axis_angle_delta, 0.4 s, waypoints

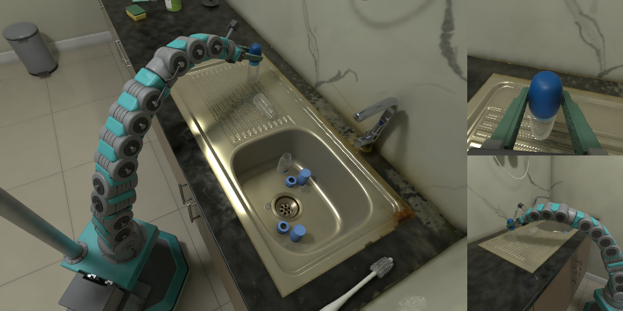R 736 -316 306, 72 -53 -45, -60 -80 -1, 48. Camera -166 -493 904, 57 15 -81, 30 -95 4

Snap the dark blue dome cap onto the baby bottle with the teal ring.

position: 0.0 -0.1 -0.1; rotation: 1.00 0.08 -0.01 0.1; gripper: 6.6
